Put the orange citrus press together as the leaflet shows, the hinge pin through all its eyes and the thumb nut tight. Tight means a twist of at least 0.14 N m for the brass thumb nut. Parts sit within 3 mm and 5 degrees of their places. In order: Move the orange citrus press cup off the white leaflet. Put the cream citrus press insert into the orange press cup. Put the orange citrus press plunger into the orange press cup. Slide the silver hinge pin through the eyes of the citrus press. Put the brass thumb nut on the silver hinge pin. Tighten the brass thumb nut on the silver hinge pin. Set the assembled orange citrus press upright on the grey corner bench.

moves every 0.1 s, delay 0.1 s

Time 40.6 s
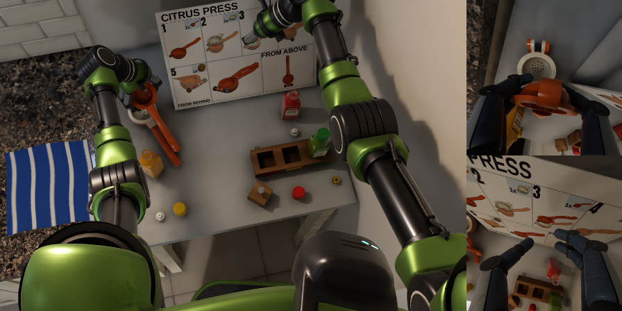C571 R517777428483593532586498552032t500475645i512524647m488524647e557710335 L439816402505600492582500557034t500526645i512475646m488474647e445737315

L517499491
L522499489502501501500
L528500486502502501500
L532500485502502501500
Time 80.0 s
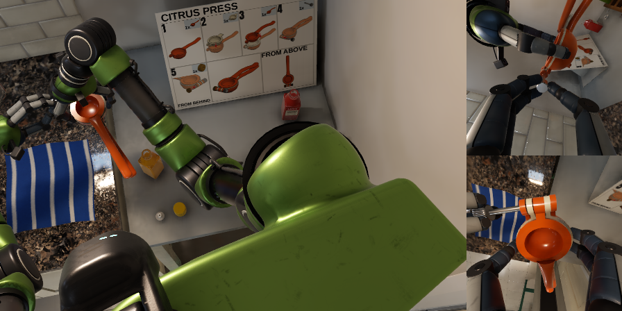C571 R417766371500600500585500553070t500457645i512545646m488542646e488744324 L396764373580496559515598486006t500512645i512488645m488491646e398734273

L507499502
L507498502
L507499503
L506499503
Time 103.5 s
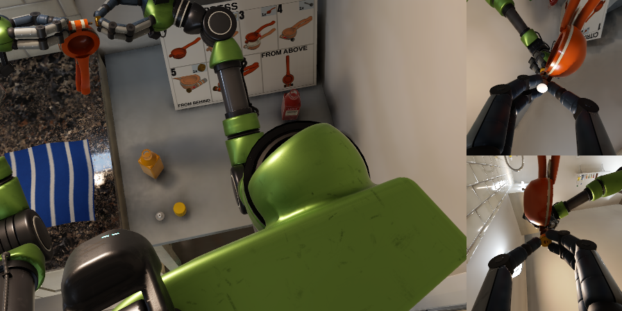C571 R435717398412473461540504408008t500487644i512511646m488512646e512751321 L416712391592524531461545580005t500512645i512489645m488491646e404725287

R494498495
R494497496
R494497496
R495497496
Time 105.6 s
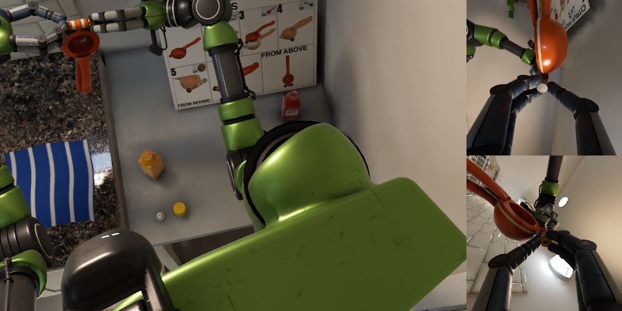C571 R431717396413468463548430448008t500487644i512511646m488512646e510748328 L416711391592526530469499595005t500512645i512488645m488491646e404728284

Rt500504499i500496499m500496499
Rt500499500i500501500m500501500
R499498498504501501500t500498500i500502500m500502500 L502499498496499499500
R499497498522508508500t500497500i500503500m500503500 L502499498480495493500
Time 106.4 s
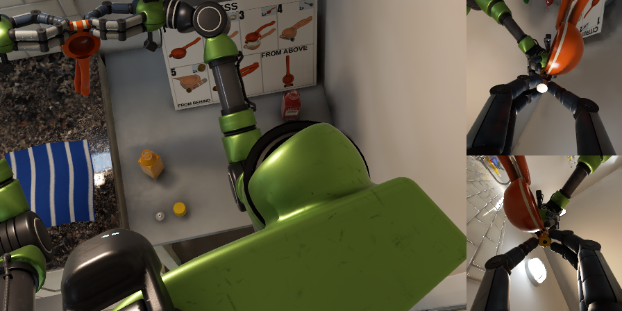C571 R431716396412471463545473415017t500482645i512516647m488517646e511751322 L416712391592524530462545581005t500512645i512489645m488491646e404726286

R499500500524511508500 L499498499477493492500
hold
hold
hold
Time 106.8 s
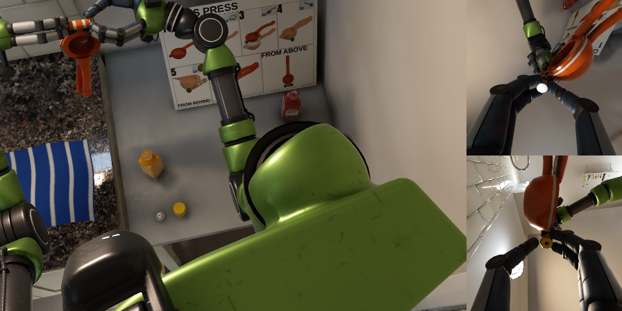C571 R431716397410473466534504406016t500483645i512516647m488517646e512752318 L416712391592523532461569561005t500512645i512489645m488491646e403722289

hold
hold
hold
R500498496
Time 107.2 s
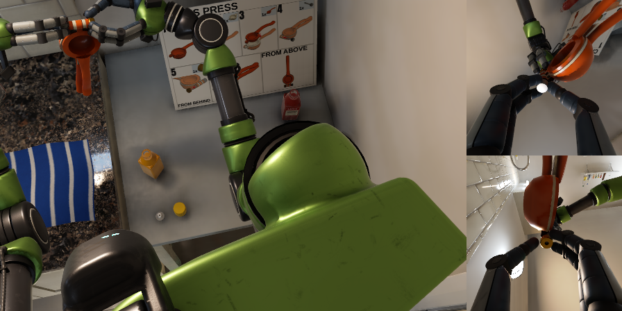C571 R431716396410473466534504406016t500483645i512516647m488517646e512752318 L416712391592523532461569561005t500512645i512489645m488491646e403722290

hold
hold
Rt500499500i500502500m500501500
Rt500498500
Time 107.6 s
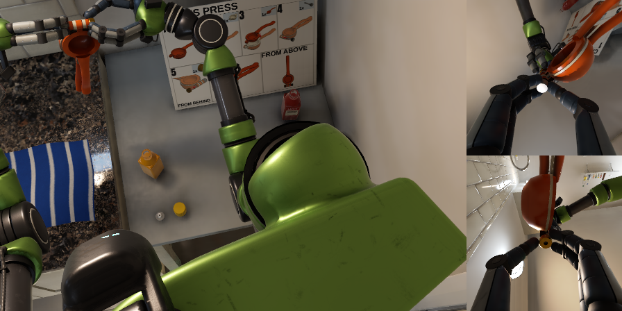C571 R431716396410473466534504406016t500483645i512516647m488517646e512752318 L416712391592523532461569561005t500512645i512489645m488491646e403722290

hold
Rt500504501i500495500m500496501
Rt500504501i500495500
Ri500495500m500496500 L500499498501500500500
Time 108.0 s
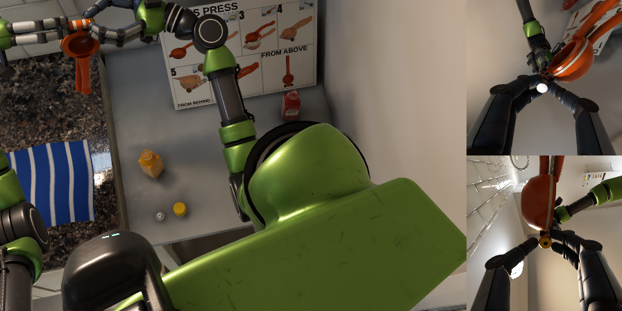C571 R431716396410473466534504406016t500483645i512516647m488516647e512752318 L416712391592523532461569561005t500512645i512489645m488491646e403722290

R500498498499500500500t500506500i500495500m500494500
R499498498495499499500t500501500i500499500m500494500 L500498498505501502500
R499498497480494493500 L501498498519506507500
R499499497463488487500t500506497i500495498m500497498 L501498498534510512500
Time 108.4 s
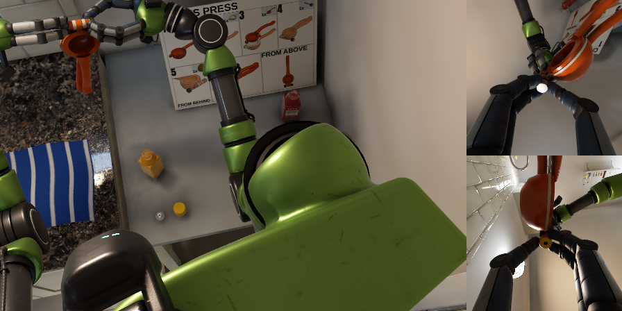C571 R431716396410473466535502406011t500485647i512514647m488513647e512752318 L416712391592523532461567563005t500512645i512489645m488491646e403722289

R499499498449484481500t500513495i500491497m500494497 L501498498547514517500i500515494
R499500499441482478500t500518492i500488495m500490495 L501497498553516519500t500484493i500513495m500513494
R499499500452486481500i500488495m500489495 L500497498543512516500t500487494i500510496m500510495
R499499500471492488500t500515493i500487495 L499499499525506509500t500487495i500511496
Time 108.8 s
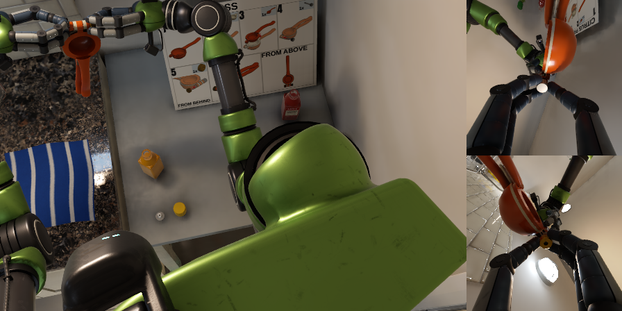C571 R430716396410471466545441433008t500487645i512513647m488512647e511750323 L416711391592526529467514593005t500512645i512488645m488491646e404727285

L499499499510502503500
R500498498498499499500
Lt500485494i500513495m500512495
Lt500483492i500515494m500514494
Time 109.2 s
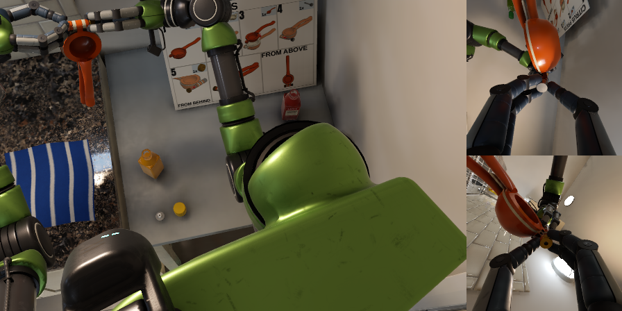C571 R430716396410472466543428446008t500487645i512513647m488511647e510749327 L416711391592526530470499595005t500512645i512488646m488491646e404728284

R500499498t500512495i500489496m500491496 Lt500481491i500516493m500516493
Rt500504499i500496499m500497499 Lt500481490
Rt500499500i500501500m500501500
Rt500498500i500502500m500502500
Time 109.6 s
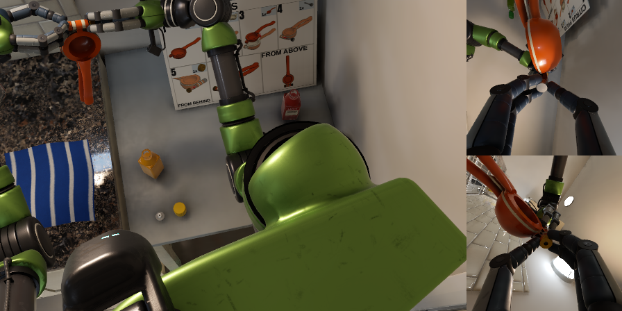C571 R430716396410472466543428445009t500487646i512513647m488512647e510749327 L416711391592526530470499595005t500511645i512488646m488491646e404728284

R500499498503501501500t500497500i500503500m500503500 L501499497498499499500
R501499498520506508500t500497500i500504500m500504500 L501499497482495493500
R501499498541512516500t500496500i500505500m500505500 L501499497463489486500
R502500498554517520500t500496500 L500499497451485482500
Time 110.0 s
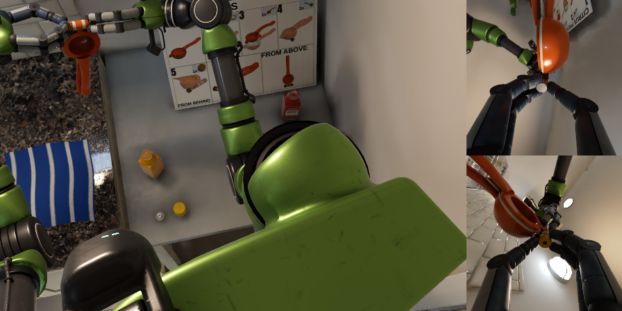C571 R430716396410472466544433440015t500483646i512516647m488515647e510749326 L416712391592526530468505595004t500511644i512488646m488491646e404728284

R502501499555518521500t500498500i500501500 L499499498449484482500
R502501500545516517500 L499499498458487485500
R501501501527511511500 L499498499474492491500
R500500500512505505500
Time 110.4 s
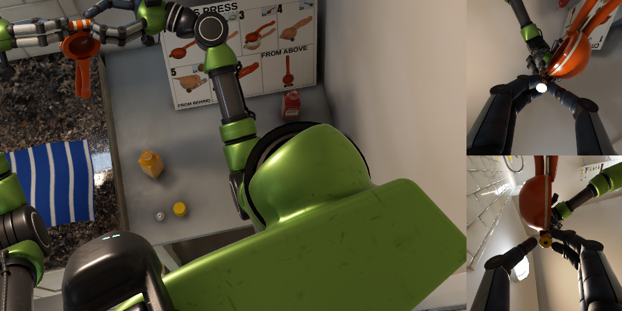C571 R431716396410472466536498407021t500480646i512519647m488518647e512752319 L416712391592523532461565565004t500511644i512488646m488491646e404723288

hold
hold
hold
hold
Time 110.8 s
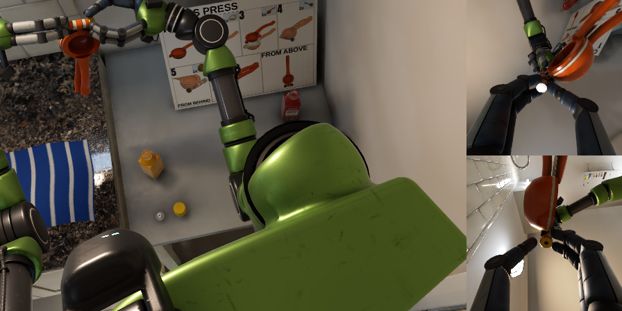C571 R431717397410472466534504406021t500480646i512519647m488518647e512752318 L416712391592524532461569561004t500511644i512488646m488491646e403722290

Rt500506500i500494500m500494500 L501498498501500500500
hold
R499499498499500500500i500494500 L500499498
R499499498496499499500t500506500i500494500m500499500 L500499498504501501500
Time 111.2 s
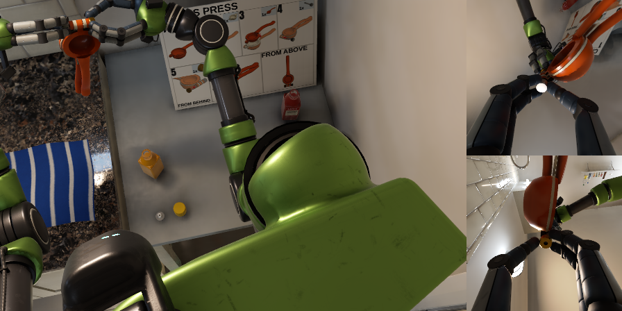C571 R431716397410472466534504406013t500485646i512515647m488515647e512752318 L416712391592524532461569561004t500511644i512488646m488491646e404722290

R499500497482494493500t500503499i500497499m500497499 L500498497517505506500
R500500496466489487500t500507496i500494497m500493497 L500497497532510511500
R500500497452485482500t500510495i500492496m500489496 L501497498544514516500t500482491i500517492m500516492
R500501497443483478500m500490496 L500497498553516519500t500488495i500513495m500512495
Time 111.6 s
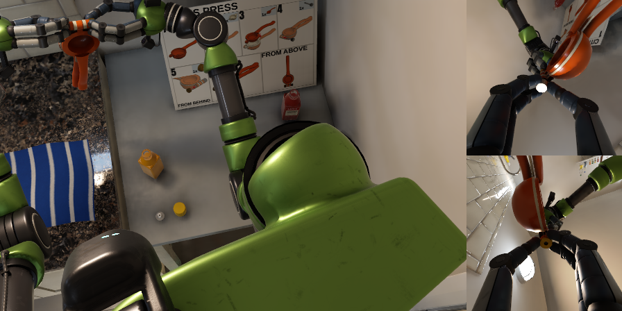C571 R431717396410471466541477412009t500486645i512512647m488514647e512752319 L416711391592524531461549578004t500511644i512488646m488491646e404724288

R499500499449485480500 L499498499547513516500t500486494i500514494m500513494
R499500499467491487500t500510496 L499498499530507510500t500487495i500513495m500512495
R500500499486496494500t500512495i500491497m500489496 Lt500485493i500514494m500513494
Rt500510496i500493497m500491497 Lt500482492i500516493m500515493
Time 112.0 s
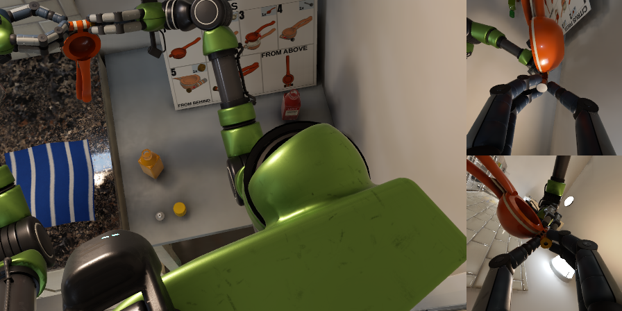C571 R431717396410471467543429445008t500487645i512512646m488513646e511749325 L416711391592526530470499595005t500512645i512488646m488491646e404728284

L500498497t500481491m500515492
hold
R500499498t500511495i500492497m500490496 Li500517492
Rt500506498i500496499m500495498
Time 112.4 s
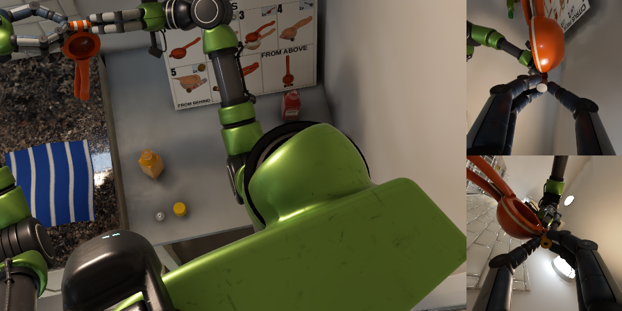C571 R431717396410472467543428446008t500487645i512512646m488513647e510749326 L416711391592526530469498595004t500511645i512488646m488492646e404728284

Rt500501500i500499500m500499500
Rt500498500i500501500m500501500
Rt500497500i500503500m500503500
R501498498511503504500t500496500i500504500m500504500 L500498497490498496500
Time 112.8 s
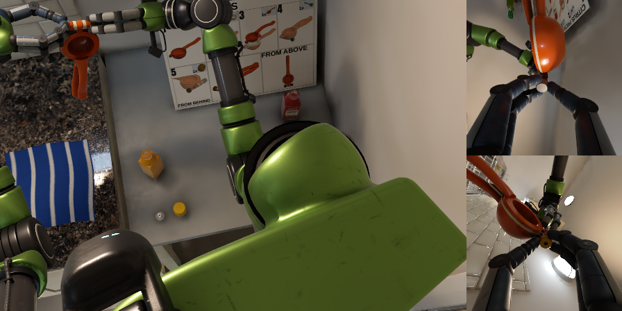C571 R431717396410472467543428446011t500485645i512513647m488515647e510749326 L416711391592526530469498595004t500511645i512488645m488492646e404728284

R501497498532509512500 L501499497472492489500
R501497498549514518500t500497500 L501499498456487484500
R501497498556517520500t500499500 L500500498450484482500
R501498499553517519500 L499499498451485483500
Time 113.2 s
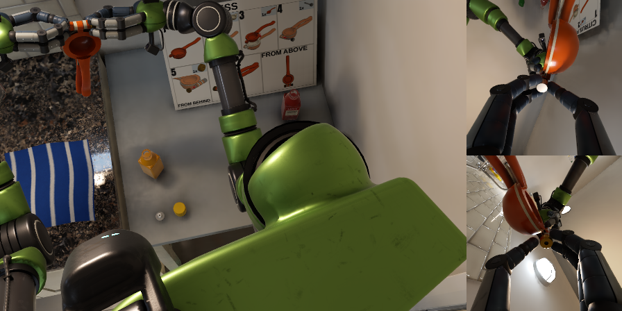C571 R431717396411472465544461419018t500482645i512517647m488518647e511751322 L416711391592524530463535586004t500511645i512488645m488492646e404727285

R501499500537513514500i500501500 L499499498465489488500
Rt500499500
R500500499506503503500i500502500
L500499498
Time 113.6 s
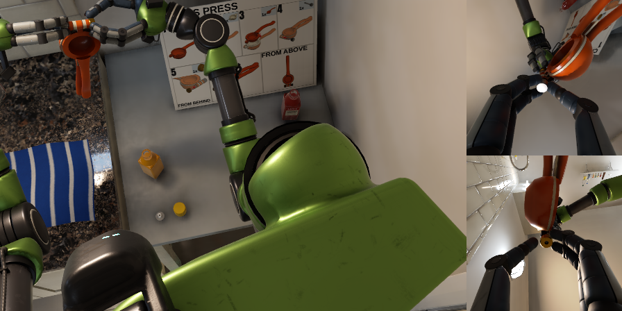C571 R431717396410473466535503406019t500482645i512517647m488518647e512752318 L416712391592524532461568562004t500512645i512488645m488492646e404722289

hold
hold
Rt500503501i500496500m500496500
Rt500504501i500494500m500494500
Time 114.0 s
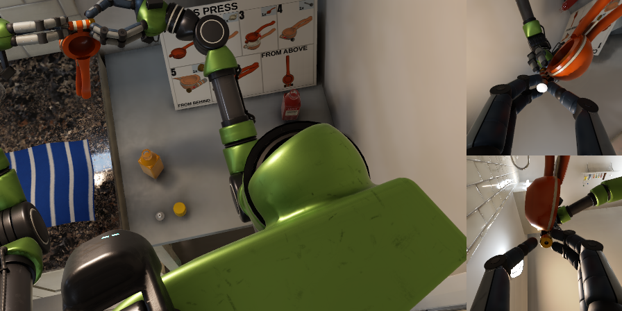C571 R431717396410473466534504406020t500481645i512519647m488518647e512752318 L416712391592524532461569561004t500512645i512488645m488492646e404722289

R500498498499499500500t500505500
R499498498496498499500t500506500i500494500m500494500 L500498498504501501500
R499499497481494493500t500506499i500494499m500499499 L500498498517505506500
R499500497465489486500t500504498i500497498m500496498 L501498498533510511500
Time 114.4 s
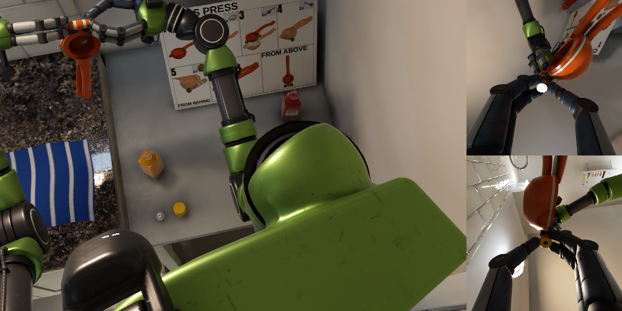C571 R431716396410472466535501406011t500485646i512513647m488513648e512752318 L416712391592524532460567563004t500512645i512488645m488492646e404722289

R500500497450484481500t500509496i500493497m500491496 L501497498546514516500
R500500497441482478500t500510495i500492496m500489496 L501497498554516519500t500487494i500512495m500510495
R499500499450485481500m500490497 L499497498545513516500i500511495
R499500499470491487500t500510496i500492497 L499499499527507509500
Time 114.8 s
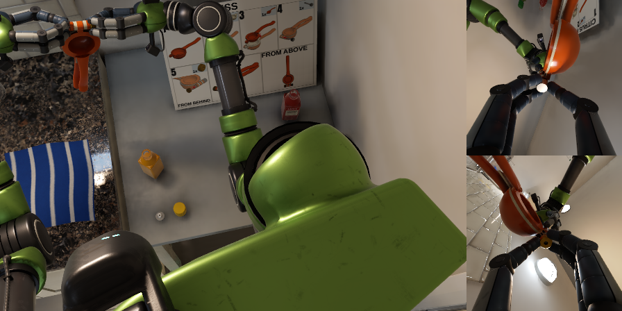C571 R431717395411471465545442432008t500487645i512512646m488512647e511751322 L416711391592525529466516593005t500512645i512488645m488492646e404726285

Rt500512495i500491497m500490496 L499499499511502503500t500488495
Lt500486493i500514494m500512494
L500498497t500484492i500515493m500514493
Lt500481491i500517493m500515493
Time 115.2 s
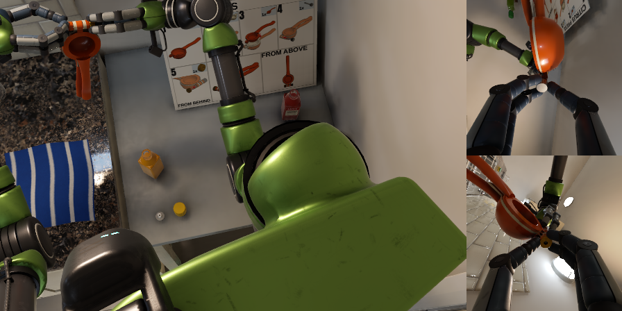C571 R431717396410472466543428446008t500487645i512512646m488512647e510749326 L416711391592526530469499595005t500512645i512488645m488492646e404728284

Lt500482491
R500499498500500500500t500505498i500496498m500496498
Rt500499500i500501500m500501500
Rt500498500i500502500m500502500
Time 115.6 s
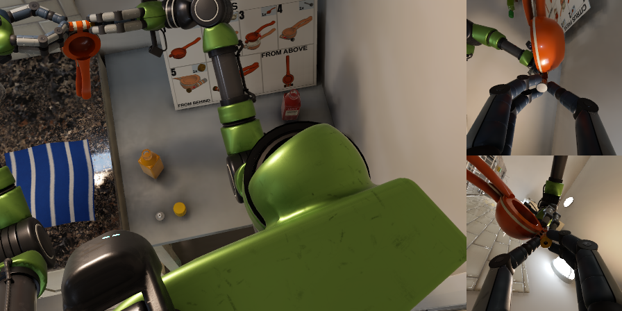C571 R431717396410472466543428446009t500486645i512512646m488513647e510749327 L416711391592525530469499595004t500511644i512488645m488492646e404728284

R500499498501501501500t500497500i500503500m500503500 L500498498499500500500
R501498498516505506500t500496500i500504500m500504500 L501498497485496495500
R501498498538512514500i500504500 L501499497466490488500
R501498498552516519500t500497500 L500499497453486483500
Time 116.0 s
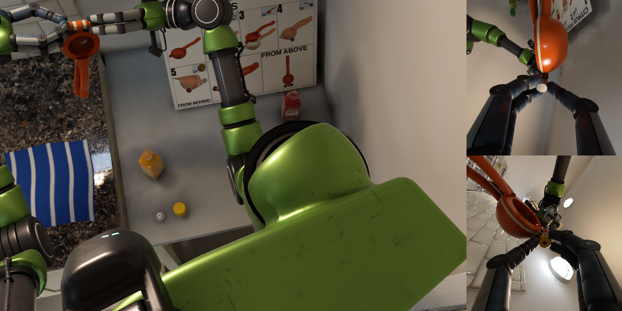C571 R431717396410472466544436437016t500483645i512516646m488516647e511749326 L416711391592525529467509594004t500511644i512488645m488492646e404728284

R501498499556518521500m500502500 L499499498450484482500
R500498500548517518500i500501500 L499500498456486484500
R500499501531512512500 L499499499471491489500
hold
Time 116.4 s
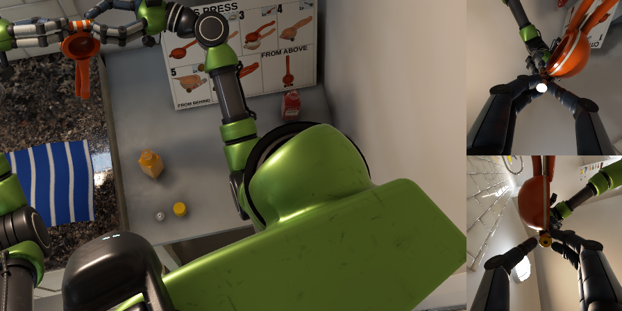C571 R431716396410473465538490408020t500481645i512518646m488518647e512752319 L416712391592524532461559570004t500511644i512488645m488492646e404724288

R500500499504502502500
hold
R500499497
hold
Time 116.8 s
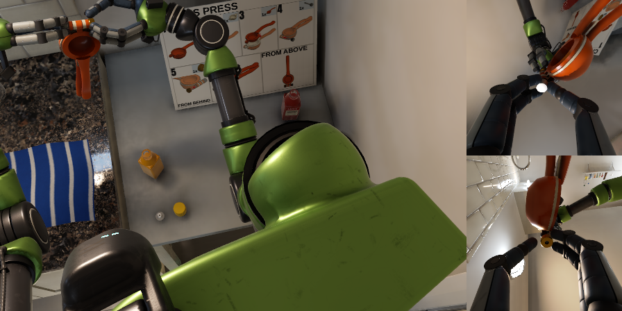C571 R431717397410473467533504406021t500480645i512518647m488518647e512752317 L416712391592523532461569561004t500511644i512488645m488492646e403722289

Rt500504500i500495500m500494500
hold
R499499498t500504500 L500499498501500500500
Rt500504500i500495500m500499499
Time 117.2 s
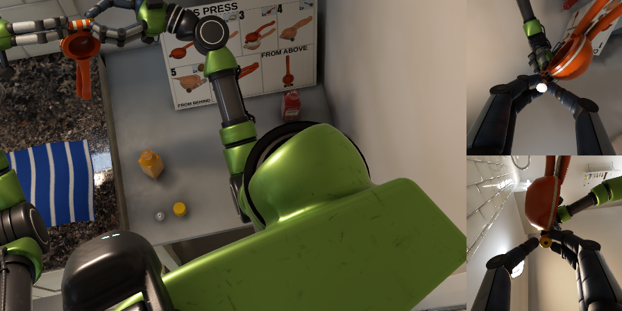C571 R431716396410473467533504406015t500483645i512515647m488515647e512752317 L416712391592523532461569561004t500511644i512488645m488492646e403722289

R499499497493497497500t500504500i500495500 L501498498507502503500
R499499497477492491500t500499500i500499500m500498499 L501497498521506508500
R500500497461488486500t500504498i500497498m500494498 L501497498535511513500
R500500497448485481500t500509496i500494497m500490497 L501498498547514517500t500483492i500516493m500514493
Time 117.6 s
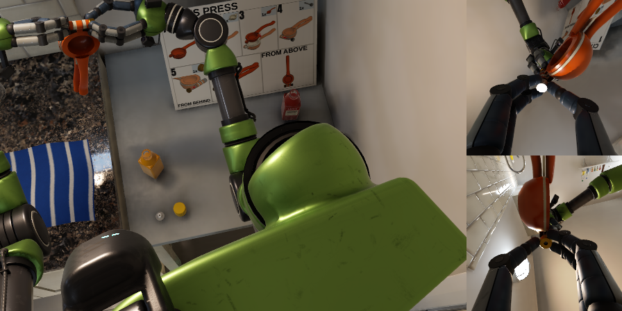C571 R431717396410473466537494407011t500485646i512512647m488515646e512752318 L416712391592524532460562568004t500511644i512488645m488492646e404723289

R500501497442483478500t500511495m500490497 L500498498553516519500t500487495i500513495m500511495
R499500498454487482500t500511496m500490497 L499498498542512515500
R499500499474493489500t500512495i500494497m500489496 L499498499524506508500
Rt500511496i500494498 L499498498t500484493i500514494m500512494
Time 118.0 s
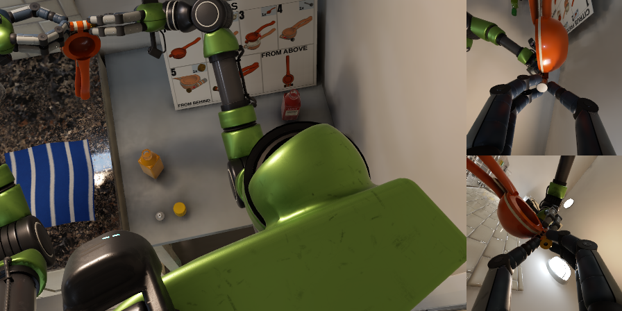C571 R431717396410472467543431442009t500486645i512511646m488514647e511750324 L416711391592526529469503595005t500512645i512488646m488492646e404727285

Rt500509497i500495499m500490497 Lt500482491i500516492m500514493
Lt500481491i500517492
Rt500510496i500494498m500489497
Rm500489496 Lt500482491m500515493
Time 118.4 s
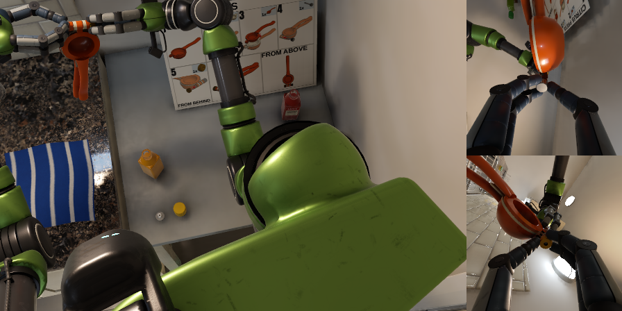C571 R431717396410473467542428445009t500486645i512511646m488514647e510749326 L416711391592526530470499595004t500511645i512488645m488492646e404728284

Rt500505498i500497499m500495498
R500499498499500500500t500499500i500501500m500501500 L500498498501500500500
Rt500498500i500502500m500502500
R500499498501500500500t500497500i500503500m500503500 L500498498499500499500
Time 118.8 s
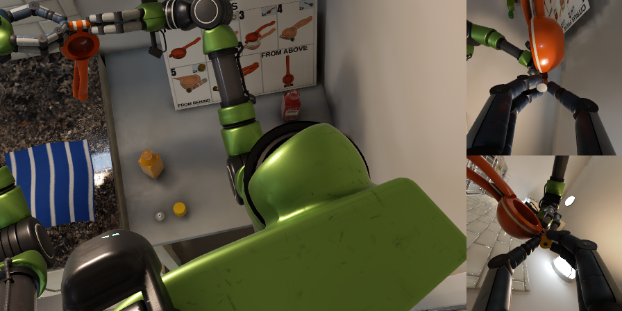C571 R431717396410472467542428445011t500485645i512512646m488515647e510749326 L416711391592526530469498595004t500511645i512488645m488492646e404728284

R501499498517505506500t500496500i500504500m500504500 L500499497485496494500
R501498498538511514500i500504500 L500499497466490487500
R501498498552515520500t500497500 L500500497453486483500
R501498498556517521500t500499500i500503500 L500499498450484482500
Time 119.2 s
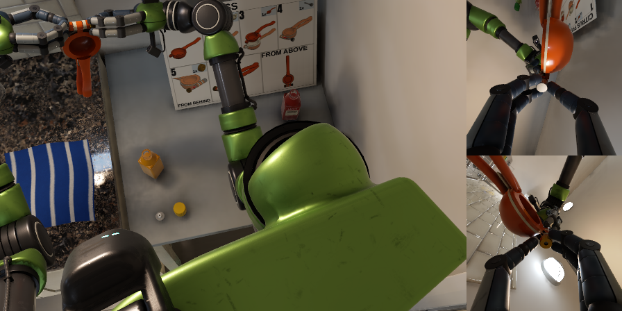C571 R431717396410472466544449426018t500481645i512515646m488518647e511750323 L416711391592524530465524590004t500511645i512488645m488492646e404727285

R501498499549516518500 L500500499455486484500
R501499500531512512500 L500499499471491490500
R501500500514506506500i500501500 L500499499486496495500
hold
